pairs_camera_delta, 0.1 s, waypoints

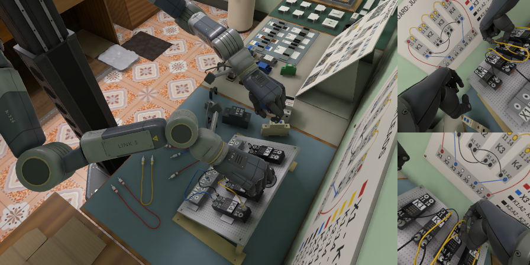R 138 126 641, 33 66 67, 86 9 -51, 0, tips 18 39 104, 20 50 105, 6 45 62, -10 43 56, -22 42 51. L 199 -36 749, 35 74 57, -53 -34 78, 10, tips 18 -30 107, 18 -65 108, 6 -43 74, -10 -40 66, -22 -39 60. Base. Camera 734, -5 -59 -80

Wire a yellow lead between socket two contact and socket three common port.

R: position x=+3 y=+19 z=+16 rotation rx=+1.0 ry=-0.8 rz=+0.8 grip=+1 thumb thumb_x=+2 thumb_y=+17 thumb_z=-9 index index_x=+3 index_y=-15 index_z=-10 middle middle_x=+0 middle_y=+0 middle_z=+1 ring ring_x=+0 ring_y=-1 ring_z=-1 little little_x=+0 little_y=-1 little_z=+0 | L: position x=+2 y=+0 z=+0 rotation rx=+0.0 ry=-0.5 rz=+0.5 grip=+1 thumb thumb_x=+0 thumb_y=+1 thumb_z=+0 index index_x=+0 index_y=+0 index_z=+0 middle middle_x=+0 middle_y=+0 middle_z=-1 ring ring_x=+0 ring_y=+0 ring_z=+0 little little_x=+1 little_y=+0 little_z=-1 | base forward=+0 left=+0 turn_left=+0.0
